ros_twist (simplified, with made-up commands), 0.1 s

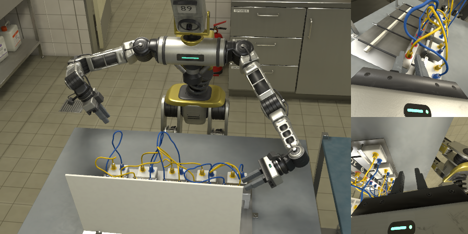R 379 -320 201, -9 47 -88, -98 -18 1, 28. L 616 262 115, 24 -84 -48, -96 -28 1, 28. Base. Camera 1820 221 1240, -81 -14 -57, -15 99 -4

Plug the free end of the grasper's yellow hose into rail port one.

right_twist: {linear: {x: 0.000, y: 0.000, z: 0.000}, angular: {x: 0.00, y: 0.00, z: 0.00}}
right_gripper: {position: 0.028}
left_twist: {linear: {x: -0.041, y: 0.150, z: 0.149}, angular: {x: 0.00, y: 0.00, z: 0.00}}
left_gripper: {position: 0.028}
cmd_vel: {linear: {x: 0.000, y: 0.000}, angular: {z: 0.00}}
